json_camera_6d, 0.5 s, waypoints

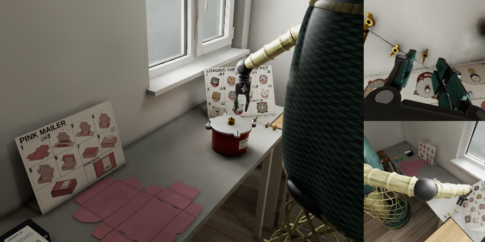R 340 -82 1822, 1 90 43, -96 -12 27, 44. Base. Camera 810, 0 -90 -44
{"arm": {"position": [0.340, -0.082, 1.822], "rotation": [-0.296, 0.415, -0.860, -0.955, -0.119, 0.271], "gripper": 0.044}, "base": [0.000, 0.000, 0.000]}

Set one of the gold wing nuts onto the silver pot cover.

{"arm": {"position": [0.339, -0.031, 1.845], "rotation": [-0.304, 0.412, -0.859, -0.953, -0.123, 0.278], "gripper": 0.020}, "base": [0.000, 0.000, 0.000]}
